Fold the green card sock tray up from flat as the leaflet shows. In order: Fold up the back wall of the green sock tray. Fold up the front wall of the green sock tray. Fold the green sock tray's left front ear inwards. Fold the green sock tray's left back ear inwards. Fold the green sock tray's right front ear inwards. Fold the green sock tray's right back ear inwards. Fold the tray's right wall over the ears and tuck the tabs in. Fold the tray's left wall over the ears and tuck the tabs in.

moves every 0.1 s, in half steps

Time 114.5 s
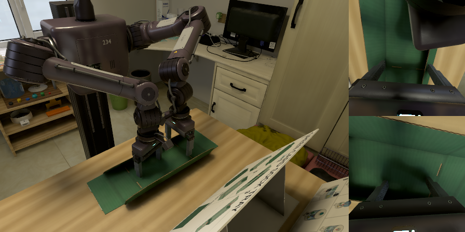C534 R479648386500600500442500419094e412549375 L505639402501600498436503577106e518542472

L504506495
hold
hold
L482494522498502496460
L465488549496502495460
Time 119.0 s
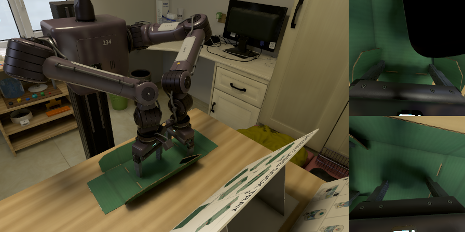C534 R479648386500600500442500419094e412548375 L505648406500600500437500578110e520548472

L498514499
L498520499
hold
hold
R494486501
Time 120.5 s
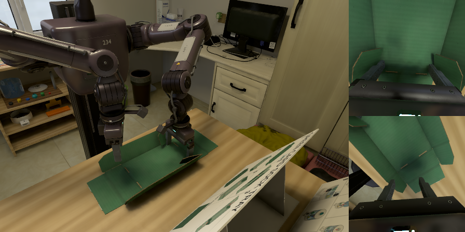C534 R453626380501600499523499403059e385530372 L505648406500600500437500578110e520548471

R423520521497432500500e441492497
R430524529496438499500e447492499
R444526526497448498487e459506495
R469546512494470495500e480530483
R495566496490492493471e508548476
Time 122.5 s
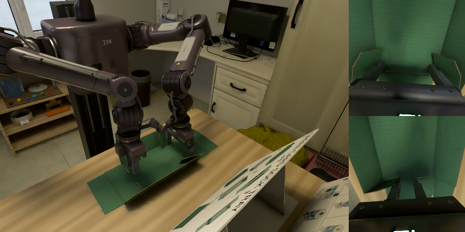C534 R466641376501600499563498422030e398542370 L505648406500600500437500578110e520548471

R504438429505500504540e499476509
R505450415503500502540e507482510
R505468407503500502533
R502490418
R498508437502500501500
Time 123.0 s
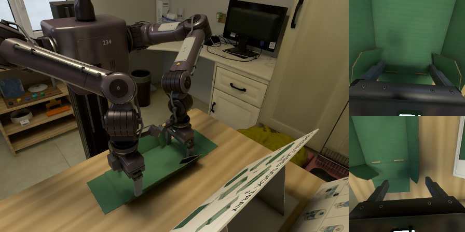C534 R467630353498600503563503422092e399538372 L505648406500600500437500578110e520548471

R494538471504500505500
R489562502507500507500
R481562523510500510500
R473550535513500509500
R464532540
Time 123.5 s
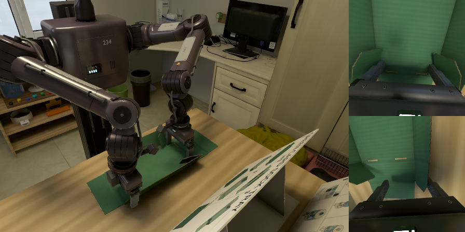C534 R462644356491599512562515423092e403546371 L505648406500600500437500578110e520548471

R457518546498500499503e456494483
R462510546490500493500
R476508547485500489508
R503506544487500488500
R528506543490500490511
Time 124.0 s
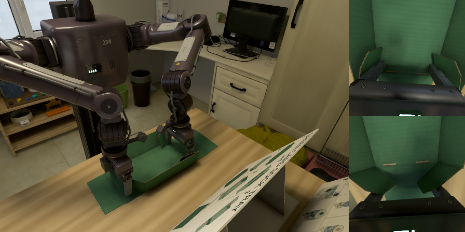C534 R458646368499600501563502422106e391544367 L505648406500600500437500578110e520548471

R544506544
R552504545498500499500
R549504538
R536502528500500500460
R495494496500500500460e499494502
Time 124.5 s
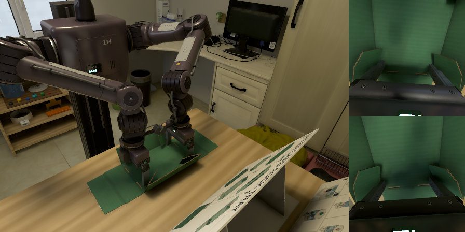C534 R468647378500600499563500422110e402546370 L505648406500600500437500578110e520548471

R455486463501504498460e455484487
R430482443501522498500
R423482440500544500500
R433484447502560501460
R446488456502570501460
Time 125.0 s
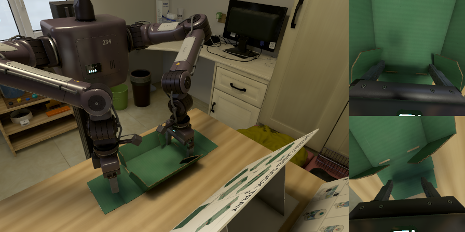C534 R452643365501600500537500407070e383545365 L505648406500600500437500578110e520548471

R457496464499574502460e459510492
R463502469499574502460e466508495
R465506473499574502460e474512496
R469510475499574502500e475518494
R474514479500574500500e479520495
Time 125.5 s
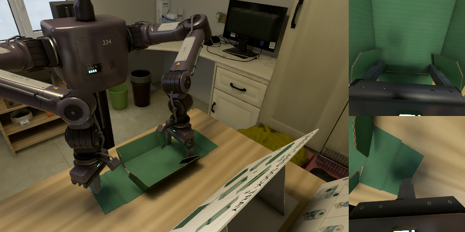C534 R441644356500600499460499408000e373548363 L505648406500600500437500578110e520548471

R477516481499574502500e484518496
R478516482499566502500e488518496
R483514486498556499500e490514497
R490508493498532499500
R497502498500510500500
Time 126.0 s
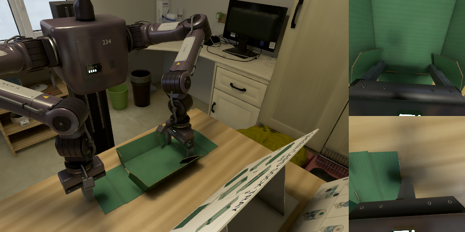C534 R436647352499600499422498437000e369552363 L505648406500600500437500578110e520548471

hold
hold
R503508502
R508516503501500498500
R511512508
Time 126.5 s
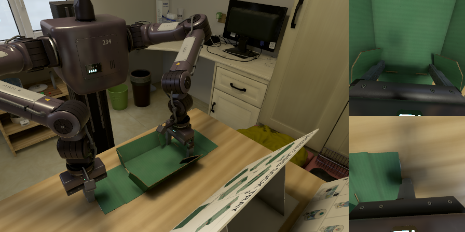C534 R437649352500600499422499438000e369553362 L505648406500600500437500578110e520548471

R515502513501500498500
R513494512
R510486507
R500488500
R490498493
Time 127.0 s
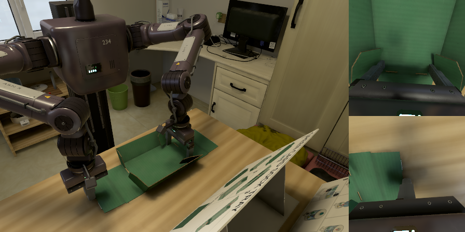C534 R438647353500600499422499437000e370553362 L505648406500600500437500578110e520548471

R490510493
R498514499
R505510504
R508504506
R513504509
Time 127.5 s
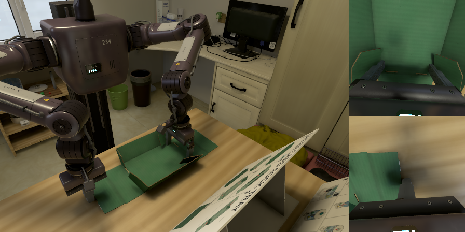C534 R437649352500600500422500438000e369553362 L505648406501600500437500578110e520548471

R516502512
R513492512502498497500
R513480512505498494500
R515470513509500487500
R515468513514500483507
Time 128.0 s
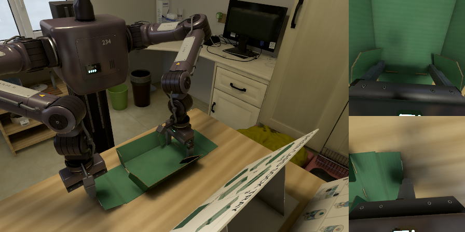C534 R439644354505600504422506438000e367553363 L505648406501600500437500578110e520548471

R518466516519498477500
R522462518523500472524e451502507
R526458521525500469500
R531458525524500470527
R533462526524500470500
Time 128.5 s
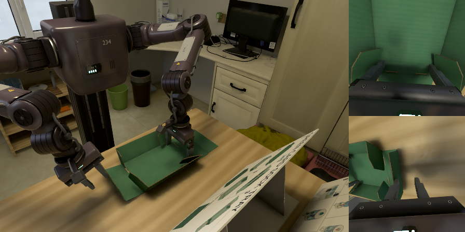C534 R445633359530592524428539442044e355554364 L505648406500600500437500578110e520548471

R536470528525500469522
R540480534525500469500
R545490537524500470500
R548500539521500474500
R550508541518500478500
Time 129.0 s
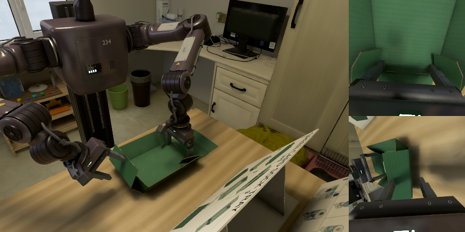C534 R457630368553573543443568454060e350562365 L505648406500600500437500578110e520548471

R548510539508500489500e522512494
R542510535499500502500e536500491
R525512520493500507500e532496493
R506516505491500509500e522496496
R498516499493500510500e516492494
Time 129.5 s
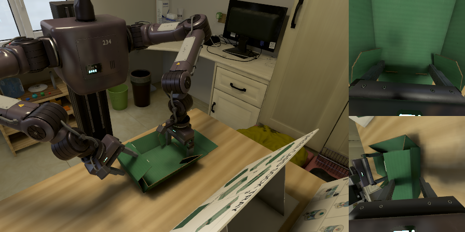C534 R464632374553574542443567453061e355563363 L505648406500600500437500578110e520548471

R495520496493500510500 Le497506493
hold
hold
hold
hold
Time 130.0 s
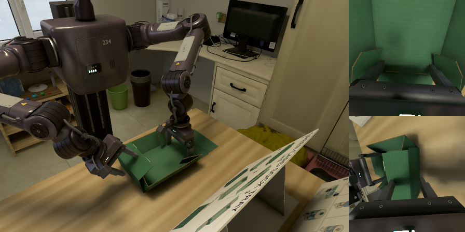C534 R464633374551576540442565451061e357562363 L505648406500600500437500578110e520548471

L510494510
L522468518
L532440528
L534426532
L522422521
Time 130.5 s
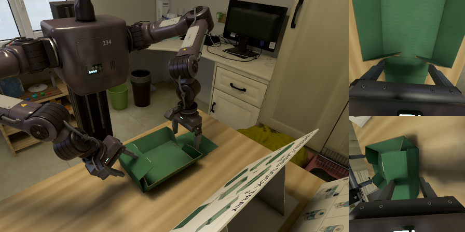C534 R464634374551576540441565451061e356562363 L511635411500600500437500578110e522542480

L504428508e491464513
L487454493e486474495
L479484488502500501500
L484508491
L494522498500500500477
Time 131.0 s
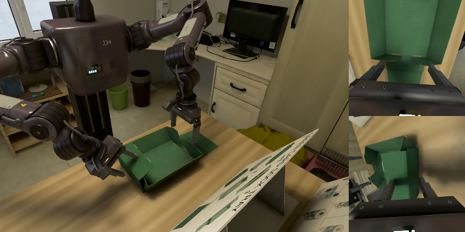C534 R464634373551576540441565452061e357562363 L509629409500600500437500578110e520537480

L499524502500500500500
L502518501500500500460
L502514501500500500462
L500516503500500500460
L500516503500500500472
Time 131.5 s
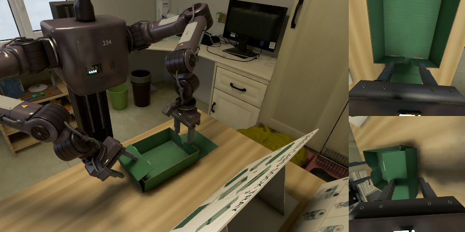C534 R464635373550577540440564451060e357562363 L509633409500600500437500578054e521539479

L500514503
R499500504499500502500 L500512503
L500516503
L500520503
L500522503
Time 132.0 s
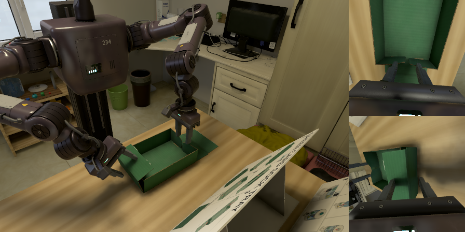C534 R464635374549578539440563451060e357561363 L509634409500600499437501578045e521540479

L502524504
hold
hold
R513498507494506498492
R523496512487510498488
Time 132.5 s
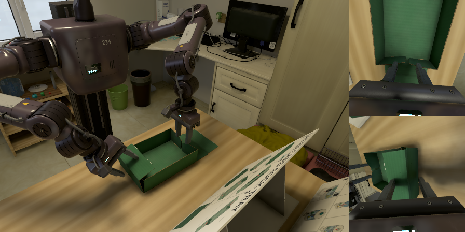C534 R465635375551578535439562451060e357562363 L509634408500600499437501578045e521540478

R524500508478512504500 L503522507
R522506504470512508486
R516510502466512510500
R511512498466512510497
R509514494466510510500
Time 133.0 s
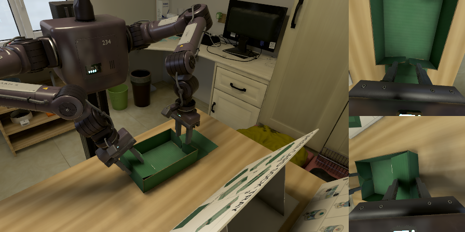C534 R469637375548588506429542443043e363559362 L509634408500600499437501578045e521540478

R511514495465510512495
R510516497465508512500
R512518497466506510490e565484502
R509524494464504509500e565486505
R508526496465502507496e570492509
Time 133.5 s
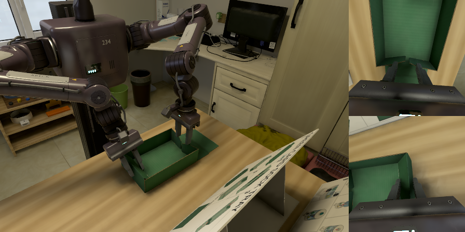C534 R470641372538588472423513438027e379554362 L509634408500600499437501578045e521540478

R505526494467502505500e565500510
R504522491467502501480e550520506
R496514485472502495500e520528500
R492506487481500489500e487528493
R494504488e487522493
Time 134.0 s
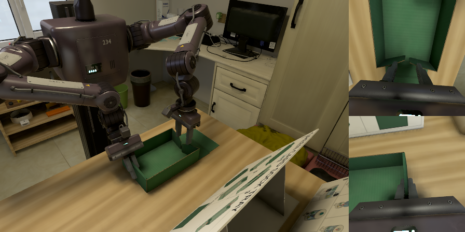C534 R470643370541577451423501437006e388558363 L509634408500600499437501578047e521540478

hold
hold
hold
R496504492498502499500
R499512494498500499500
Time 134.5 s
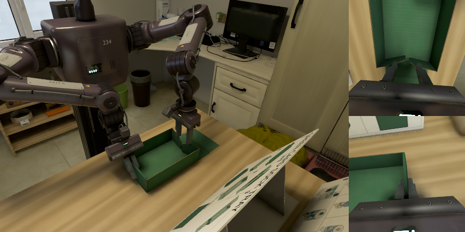C534 R471644370541576450423500436006e388559363 L509634408500600499437501578046e521541478

R503520500500498500500e501522496
R503528500e498532496
R500532500e495532496
R500532500e495530496
R500534500e494530498 L500520507
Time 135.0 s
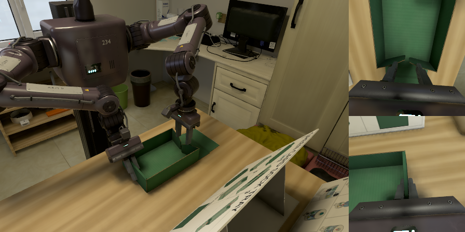C534 R471645370542576450423500436007e386563362 L509634408500600499437501578045e521541478

Re497524498
hold
hold
hold
R501524498 L506486512503492500500e501488508
R501520498 L513458519503478500460e502476521
